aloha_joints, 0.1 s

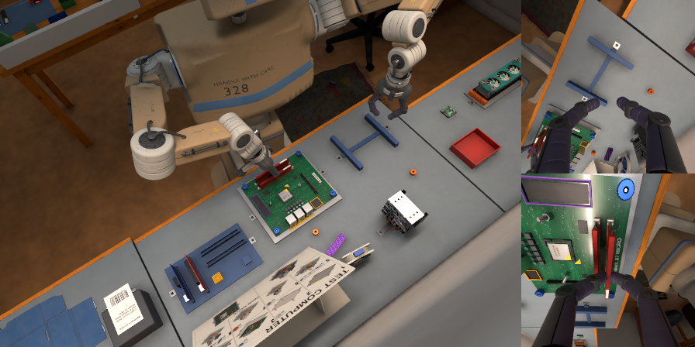R joints 104 13 -107 120 -54 2 5, 277 -37 881, -8 30 -95, -98 -20 2, 0, tips 0 -8 145, 0 9 146. L joints 140 50 -125 129 -75 26 28, 310 330 991, 0 -1 -100, 71 71 0, 24, tips 0 21 146, 0 -20 146. Torso joints 468. Base. Camera 794 -205 1866, -46 11 -88, 39 92 -8
[2.448, 0.875, -2.178, 2.246, -1.312, 0.448, 0.482, 0.19, 0.000, 0.021, 0.146, 0.000, -0.020, 0.146, 1.809, 0.232, -1.872, 2.088, -0.937, 0.043, 0.080, 0.00, 0.000, -0.008, 0.145, 0.000, 0.009, 0.146, 0.468, 0.000, 0.000, 0.000]

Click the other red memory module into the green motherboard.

[2.449, 0.876, -2.178, 2.247, -1.312, 0.447, 0.482, 0.19, 0.000, 0.021, 0.146, 0.000, -0.020, 0.146, 1.828, 0.238, -1.856, 2.094, -0.944, 0.066, 0.089, 0.00, 0.000, 0.016, 0.130, 0.000, -0.027, 0.121, 0.468, 0.000, 0.000, 0.000]
